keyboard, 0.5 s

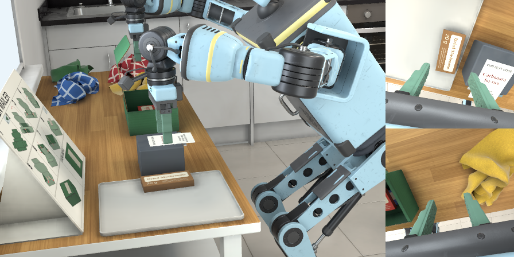R -216 409 1997, -1 100 -1, -16 1 99, 50. L -85 435 1236, 0 100 1, -23 -1 97, 69. Base. Camera 570, -1 33 95, 100 5 0

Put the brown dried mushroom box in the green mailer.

L> a1 f75
